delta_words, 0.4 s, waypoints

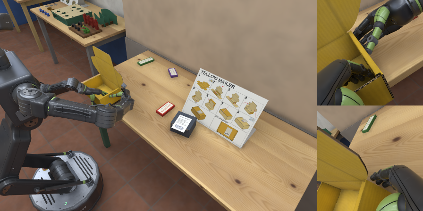R -277 921 1090, -81 31 49, 57 25 78, 95, tips 8 -4 125, 21 106 124, 4 106 125, -12 107 121, -27 103 103. L -373 974 1040, 27 94 -22, -81 10 -57, 89, tips 15 8 124, 26 -93 127, 4 -100 125, -12 -102 122, -28 -100 104. Base. Camera 1808, 0 69 72, 100 0 0

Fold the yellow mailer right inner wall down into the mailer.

R left 7 down 14 away 5 tipnear 1 cw 2 tipright 1 open 1t516493499i500500500m500500500r500500500l500502500 L right 1 down 3 near 3 tipnear 1 cw 1 tipleft 1 open 5t500500500i499490498m500499501r500500500l500499500 B500500500
